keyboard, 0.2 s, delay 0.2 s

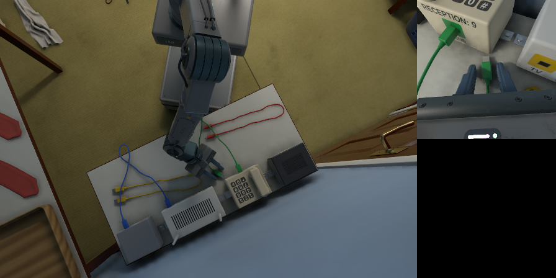R 28 1071 2, 62 66 -43, -56 -1 -83, 34. Camera 1938, 0 99 12, 100 0 0

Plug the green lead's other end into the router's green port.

> x34
